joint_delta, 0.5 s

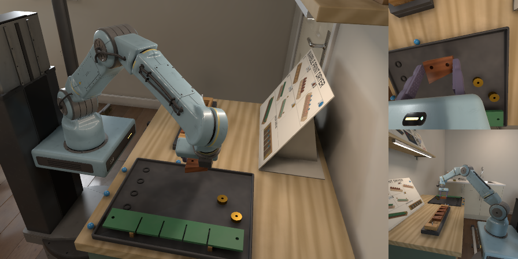R joints 33 44 0 72 -6 100 18, 576 -237 81, -1 51 -86, 100 3 0, 58. Torso joints 353. Base. Camera 655 -872 575, -16 84 -53, 98 20 2

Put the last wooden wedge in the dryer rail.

R422405500649574397581492 B500500500
